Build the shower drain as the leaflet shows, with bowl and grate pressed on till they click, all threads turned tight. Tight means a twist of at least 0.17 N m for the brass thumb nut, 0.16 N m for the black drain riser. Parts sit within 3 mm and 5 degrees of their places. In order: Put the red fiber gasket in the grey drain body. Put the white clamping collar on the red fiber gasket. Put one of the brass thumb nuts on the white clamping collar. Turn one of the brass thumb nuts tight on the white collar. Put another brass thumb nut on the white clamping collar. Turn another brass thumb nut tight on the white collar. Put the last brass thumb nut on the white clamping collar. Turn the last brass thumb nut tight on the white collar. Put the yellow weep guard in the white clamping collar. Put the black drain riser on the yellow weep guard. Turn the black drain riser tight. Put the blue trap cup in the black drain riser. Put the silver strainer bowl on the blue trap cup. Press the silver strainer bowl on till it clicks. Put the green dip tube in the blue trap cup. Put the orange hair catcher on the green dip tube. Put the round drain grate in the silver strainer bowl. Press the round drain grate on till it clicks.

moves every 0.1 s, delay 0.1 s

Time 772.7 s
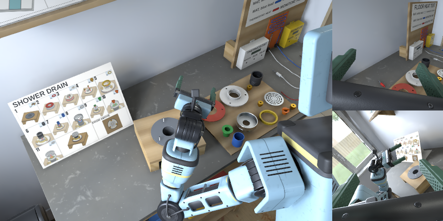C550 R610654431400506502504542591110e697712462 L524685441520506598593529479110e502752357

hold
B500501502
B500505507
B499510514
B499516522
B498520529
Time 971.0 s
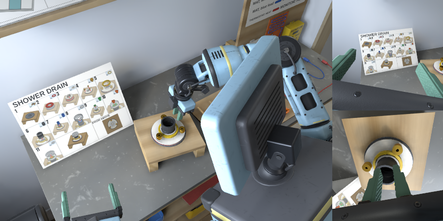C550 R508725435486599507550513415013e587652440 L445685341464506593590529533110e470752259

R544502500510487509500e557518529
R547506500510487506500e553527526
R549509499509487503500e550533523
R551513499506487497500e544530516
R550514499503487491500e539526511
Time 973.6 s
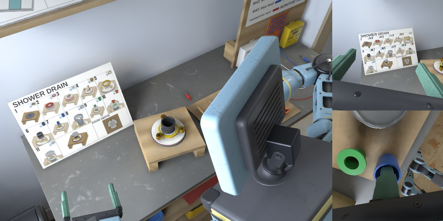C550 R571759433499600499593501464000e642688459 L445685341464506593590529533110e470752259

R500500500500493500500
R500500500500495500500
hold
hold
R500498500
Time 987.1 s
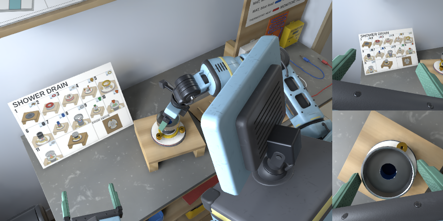C550 R497728435471595514547502588103e586672451 L445685341464506593590529533110e470752259

R501495500493500487500
R501494499493500487500
R501494499494500487500
R501495500495500489500
R500496500496500492500
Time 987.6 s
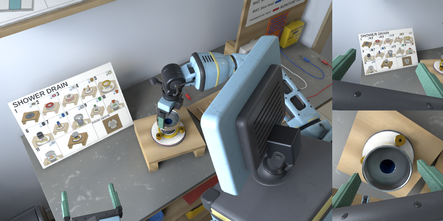C550 R497725435495600501547502588103e576673446 L445685341464506593590529533110e470752259

R500498500498500495500
hold
R500500500500500500500
R500500500500500500477
hold
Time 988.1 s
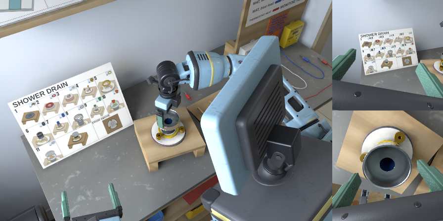C550 R497724435500600499547501588093e574673444 L445685341464506593590529533110e470752259

hold
hold
R500501500
R500506500
R500512500
R500514500
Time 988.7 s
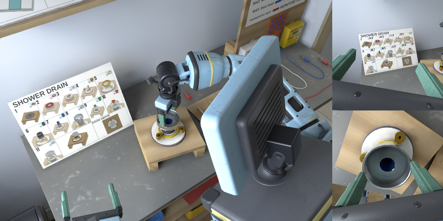C550 R497726435500600499547501588080e574674444 L445685341464506593590529533110e470752259

R500516500500500500500
R500517500
R501515500
R501510500
R501505500
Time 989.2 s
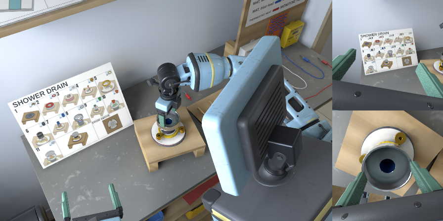C550 R497727435498600499547502588080e574674445 L445685341464506593590529533110e470752259

R501500500
R501495500
R500494500
R500497499500500500520
hold
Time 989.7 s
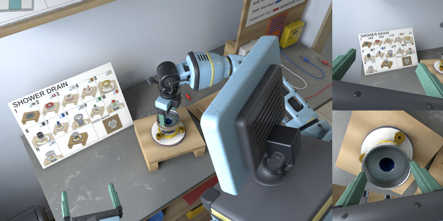C550 R498725435499600499547502588080e574674445 L445685341464506593590529533110e470752259

hold
hold
hold
hold
R499503500
R499507500
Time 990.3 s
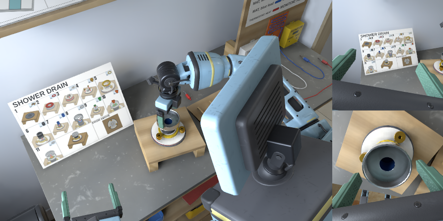C550 R497726435499600498547502588100e574674445 L445685341464506593590529533110e470752259

R499509500
R500508501
hold
R500501500
R499500499500500500490
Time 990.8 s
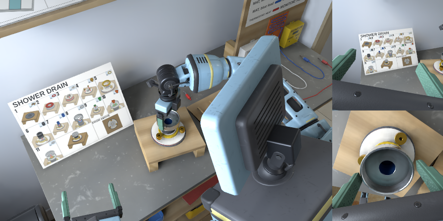C550 R497729435499600498547502588100e574675445 L445685341464506593590529533110e470752259

hold
R500500500
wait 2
R500498500
R500496500
hold
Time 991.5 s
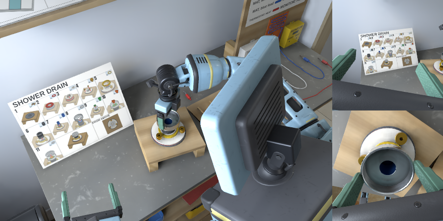C550 R497729435500600498547502588091e574675445 L445685341464506593590529533110e470752259

R500496500
hold
hold
R500499500500500500509
hold
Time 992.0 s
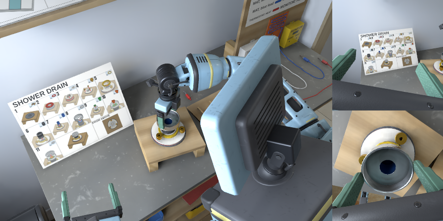C550 R497728435499600498547502588094e574675445 L445685341464506593590529533110e470752259

hold
hold
R501499500
R501490500501500501500
R504481501501500502464
R517481504503500506500
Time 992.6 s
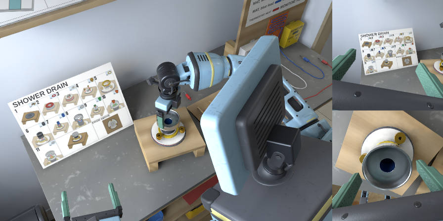C550 R498723435498600499547501588096e575673445 L444685341464506593590529533110e470752259

R532486507506500510500e546484519
R542493510507500511500e558486521
R546501510507500511500e560496520
R546507509507500510500e559503517
R545511509507499508500
